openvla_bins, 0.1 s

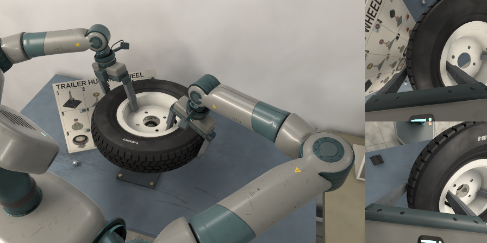R 6 66 1052, -21 57 80, -75 -62 25, 125. L -221 -66 1177, 19 78 60, 77 26 -58, 125. Base. Camera 1086, 1 -69 -72

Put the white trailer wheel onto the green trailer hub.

118 130 132 128 129 128 228 118 130 132 128 128 128 228 128 128 128
